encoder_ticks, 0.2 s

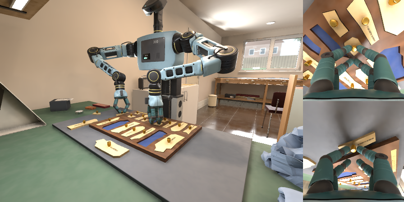R joints 83 43 -127 128 41 -48 -45, 320 -84 44, 17 27 -95, -86 51 0, 14, tips 18 -15 131, 19 15 131, -19 15 131, -19 -14 131. L joints 44 57 -77 121 -123 80 118, 347 195 46, -2 -1 -100, 58 81 -2, 9, tips 19 14 130, 19 -11 130, -19 -6 129, -19 7 128. Torso joints 765. Base. Camera 866 580 281, -77 -60 -20, -62 79 0
2993,2540,598,3509,2520,1504,1538,14,18,-15,131,19,15,131,-19,15,131,-19,-14,131,2554,2699,1171,3419,649,2958,3385,9,19,14,130,19,-11,130,-19,-6,129,-19,7,128,765,0,0,2048

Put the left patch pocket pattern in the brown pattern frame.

2993,2540,598,3509,2520,1504,1538,7,18,-12,131,19,11,131,-19,10,131,-19,-10,131,2560,2704,1177,3431,658,2968,3388,14,19,17,130,19,-15,130,-19,-9,129,-19,11,128,765,0,0,2048
